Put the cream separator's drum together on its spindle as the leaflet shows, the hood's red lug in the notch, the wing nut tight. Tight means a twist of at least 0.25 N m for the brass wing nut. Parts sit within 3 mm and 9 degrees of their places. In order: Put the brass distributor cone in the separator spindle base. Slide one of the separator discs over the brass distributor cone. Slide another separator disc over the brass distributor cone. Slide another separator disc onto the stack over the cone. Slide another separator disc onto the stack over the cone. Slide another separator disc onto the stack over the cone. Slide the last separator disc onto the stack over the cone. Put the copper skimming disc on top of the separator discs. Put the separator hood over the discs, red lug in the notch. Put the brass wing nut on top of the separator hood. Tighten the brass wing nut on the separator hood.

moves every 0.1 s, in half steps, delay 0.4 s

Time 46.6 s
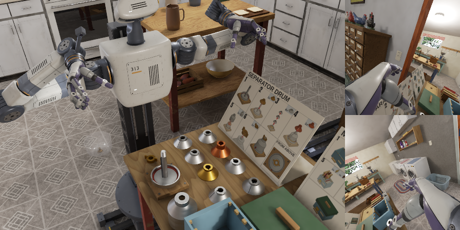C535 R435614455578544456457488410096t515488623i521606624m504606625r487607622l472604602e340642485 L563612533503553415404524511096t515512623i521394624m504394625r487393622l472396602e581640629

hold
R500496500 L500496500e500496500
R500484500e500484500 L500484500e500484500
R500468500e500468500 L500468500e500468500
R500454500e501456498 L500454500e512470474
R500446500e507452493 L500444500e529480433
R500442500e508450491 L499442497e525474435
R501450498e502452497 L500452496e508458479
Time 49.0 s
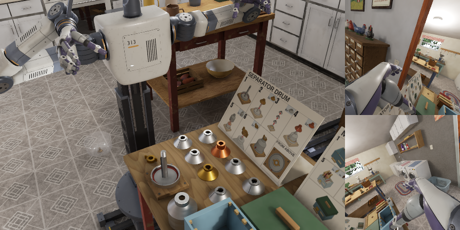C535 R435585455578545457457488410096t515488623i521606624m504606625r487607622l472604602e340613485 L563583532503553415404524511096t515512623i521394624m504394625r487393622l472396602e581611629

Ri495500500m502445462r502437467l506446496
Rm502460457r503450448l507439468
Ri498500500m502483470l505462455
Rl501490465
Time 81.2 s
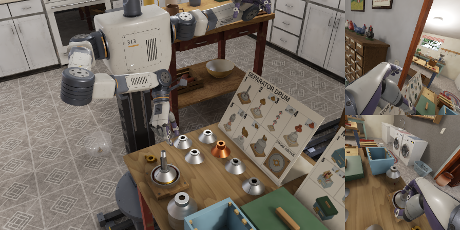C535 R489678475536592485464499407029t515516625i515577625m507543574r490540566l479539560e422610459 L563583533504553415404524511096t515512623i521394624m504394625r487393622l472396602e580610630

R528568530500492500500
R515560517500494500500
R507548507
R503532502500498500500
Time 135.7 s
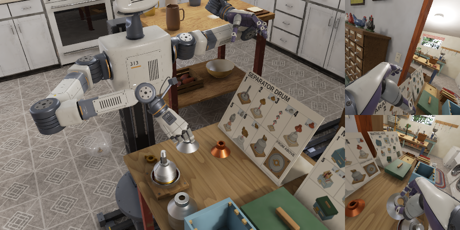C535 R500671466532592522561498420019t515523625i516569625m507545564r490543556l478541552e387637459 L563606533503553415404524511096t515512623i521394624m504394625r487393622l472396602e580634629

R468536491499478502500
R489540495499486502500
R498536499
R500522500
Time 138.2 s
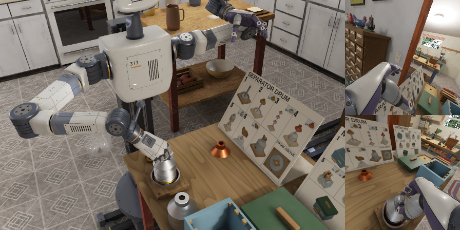C535 R480687461520592534586500450019t515523624i515569625m507545563r490543556l478542551e367645466 L563606533503553415404524511096t515512623i521394624m504394625r487393622l472396602e580634630

R500502500t500499500i500501500
Rt500497500i500503500
Rt500495500i500505500
Rt500494500i500507500m500499505r500498503l500498503
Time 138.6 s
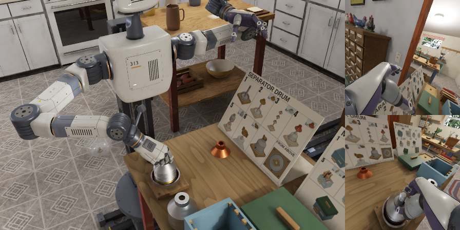C535 R480691461520592534586500449019t516523624i515569625m507545563r490543556l478542551e367647466 L563606533503553415404524511096t515512623i521394624m504394625r487393622l472396602e581634629

Rt500496500i501504500m500499506r500497504l500499503
Rt500499500m500500506r500499505l501498505
Rm499500506r500499503l501499503
Rm499500505l500500502
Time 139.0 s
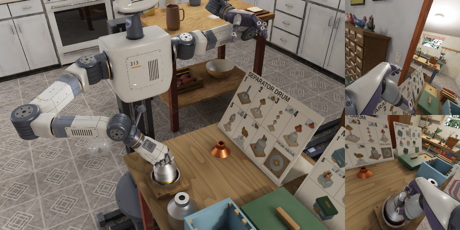C535 R480691460520592534586500449023t515521625i514572625m507545563r490543556l478542551e367647466 L563606533503553415404524511096t515512623i521394624m504394625r487393622l472396602e581634629

Rm500499504r500500502l500500502
Rr500500502
Rm500500501l500500502
Rr500500502
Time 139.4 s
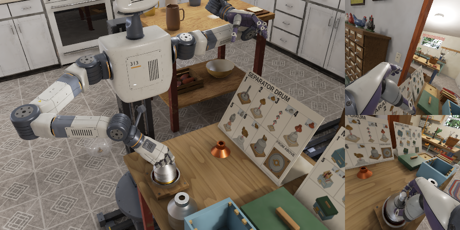C535 R480691461520592534586500449029t515517625i515577625m506544570r490541561l479540556e367647466 L563606533503553415404524511096t515512623i521394624m504394625r487393622l472396602e581634629

R500492500r500500502l500500501
R498478499r500500502
R499458497l501499501
R498442496
R506430502500504500500
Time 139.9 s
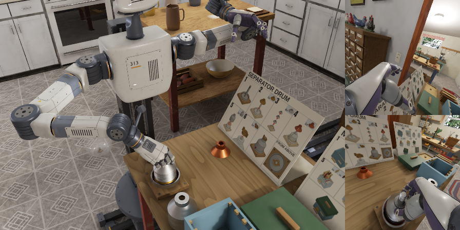C535 R480691460520592534586500449028t515517625i515577625m506544574r490540564l478540558e367647466 L563606533503553415404524511096t515512623i521394624m504394625r487393622l472396602e581634629

R521426511500508500500
R544448528500512500500
R565492546499518502500e558482475
R581526559499522502500
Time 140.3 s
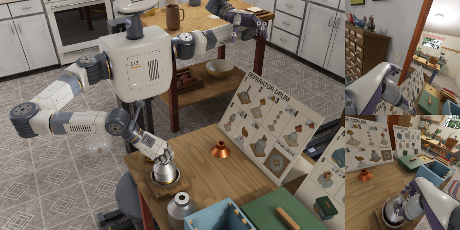C535 R480684460520592533586500449028t515517625i515577625m506544574r490540566l479539559e367644466 L563606533503553415404524511096t515512623i521394624m504394625r487393622l472396602e581634629

R586538562497524501500
R584540561498524499500
R585540564498526499500
R583540563498526499500
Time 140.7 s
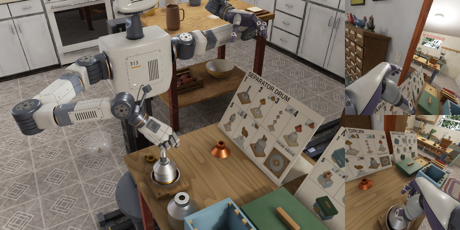C535 R487674465522592531582500442028t515517625i515577625m506544574r490540566l479539559e374640462 L563606533503553415404524511096t515512623i521394624m504394625r487393622l472396602e581634629

R583540563497524501500
R584540561499524502500
R584538561499524502500
R581538559497524501500
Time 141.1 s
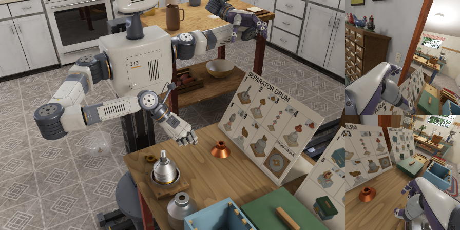C535 R505682478527593526571500429028t515517625i515577625m506544574r490540566l479539559e394642458 L563606533504553415404524511096t515512623i521394624m504394625r487393622l472396602e581634629

R575538557497522501500
R563538547497518501500
R548540536500512500500
R533538523500508500500
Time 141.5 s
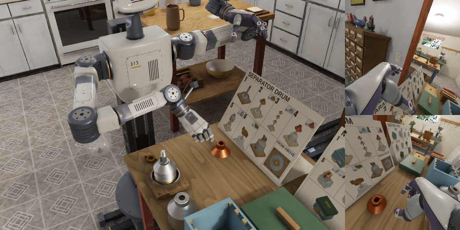C535 R522690490530593520558499418028t515517625i515577625m506544574r490540566l479539559e420648459 L563606533504553415404524511096t515512623i521394624m504394625r487393622l472396602e581634629

R516532512
R506522506
hold
hold
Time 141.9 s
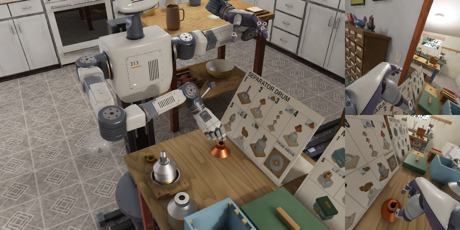C535 R534697499532594515548498412028t515517625i515577625m506544574r490540566l479539559e440653467 L563606533503553415404524511096t515512623i521394624m504394625r487393622l472396602e581634629

hold
R500514500
R498526499
R498532499
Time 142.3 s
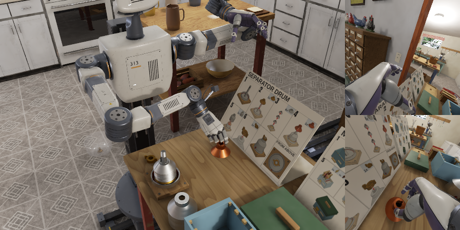C535 R537703502532594515545499411028t515517625i515577625m506544574r490540566l479539559e442656469 L563606533503553415404524511096t515512623i521394624m504394625r487393622l472396602e581634629

R500528500
R500524500
R500516500
hold
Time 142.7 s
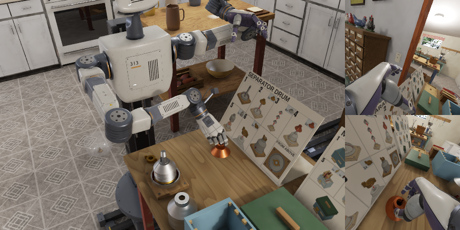C535 R537705502532594515546499411028t515517625i515577625m506544574r490540566l479539559e442657469 L563606533503553415404524511096t515512623i521394624m504394625r487393622l472396602e581634629

R500502500
hold
Rt500506500i500495500
hold
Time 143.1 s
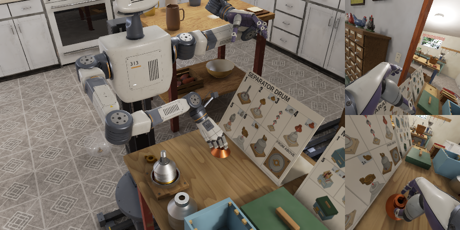C535 R537710502532594515546499411028t515517625i515577625m506544574r490540566l479539559e442659469 L563606533503553415404524511096t515512623i521394624m504394625r487393622l472396602e581634629

Ri500495500
Rt500505500i500495500
Rt499505500i499495500
Rt499500500i499495500
Rt500504499i500496499
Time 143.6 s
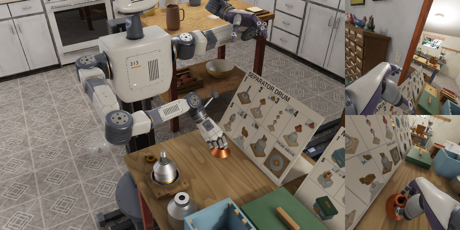C535 R537710502532594515545499411022t515522625i516572625m506544574r490540566l479539559e442659469 L563606533503553415404524511096t515512623i521394624m504394625r487393622l472396602e581634629

Rt501508498i501492498m500500498r500500498l500500498
Rt501513497i502489497m500500497r500500497
Rm500500497l501500497
Rt501513497i502488497m500500497r500500497
Ri501488497m500500497r500500497l501501498
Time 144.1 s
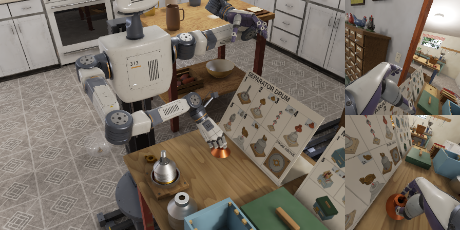C535 R537710502532594515546499411019t515523625i515569626m506544574r490540566l479539559e442659469 L563606533503553415404524511096t515512623i521394624m504394625r487393622l472396602e581634629

Rm500500497l500500498
Rm500500497r499500497l500500498
hold
R500498500m500500497r500501497l500501498
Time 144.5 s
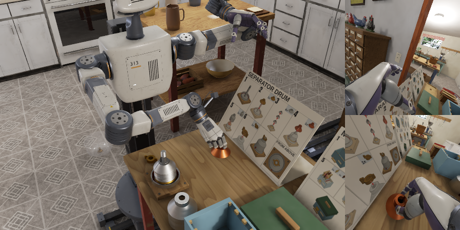C535 R537710502532594515546499411017t515524624i516569625m506544571r491540562l479539556e442659469 L563606533503553415404524511096t515512623i521394624m504394625r487393622l472396602e581634629

R500490500
R500480500m500500497r500501498l500501498
R498464499500502500500
R495452497500504500500
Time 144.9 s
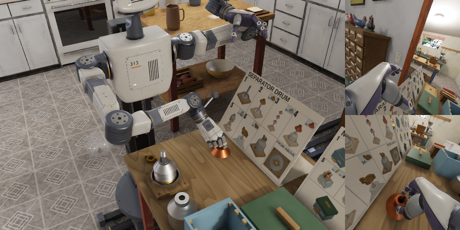C535 R537710502532594515546499411017t515525624i515569625m506544567r490540559l479539554e442659469 L563606533503553415404524511096t515512623i521394624m504394625r487393622l472396602e581634629

R487438491500510500500m500501499r500501499l500501499
R473430483500518500500
R454430468500526500500
R437434457500530500500r499502500
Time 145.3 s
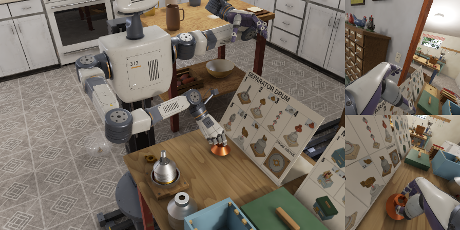C535 R537705501532594515545499411017t515525624i515569625m506544563r490541557l478541552e442657469 L563606533503553415404524511096t515512623i521394624m504394625r487393622l472396602e581634629

R425438450500532500500
R420444447500532500500e447458476
R418446446499532502500e443446478 Le500500500
R418446446499532502500e439432480
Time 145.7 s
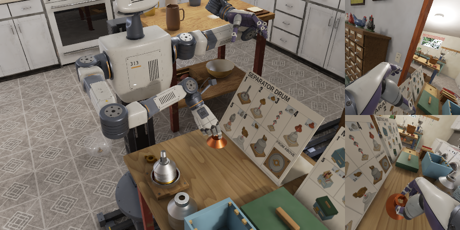C535 R530692497534593510532498405017t515525624i515569625m506545563r490542556l478542551e440650466 L563606533503553415404524511096t515512623i521394624m504394625r487393622l472396602e581634629

R418446446501532503500e433408486
R418448446502532501500e432406492 Le500500500
R420448444502532501500e429412500
R417452445500532500500e425416507
